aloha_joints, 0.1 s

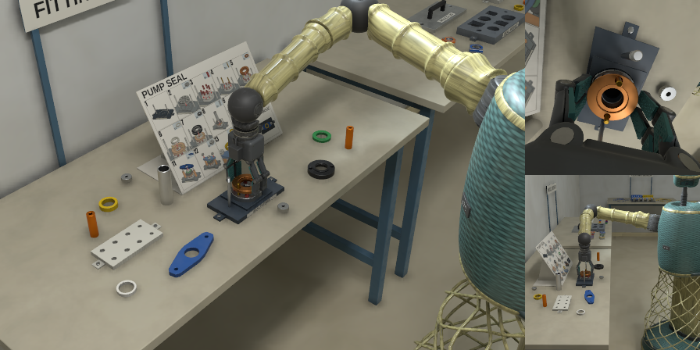R joints 105 56 68 112 94 78 3, 689 -279 60, 0 0 -100, -77 64 0, 77. Torso joints 621. Base. Camera 632 1157 1112, 1 -81 -58, -100 -1 0
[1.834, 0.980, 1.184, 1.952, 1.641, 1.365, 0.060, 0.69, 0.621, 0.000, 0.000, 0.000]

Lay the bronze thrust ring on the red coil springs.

[1.834, 0.980, 1.184, 1.953, 1.640, 1.364, 0.061, 0.60, 0.621, 0.000, 0.000, 0.000]
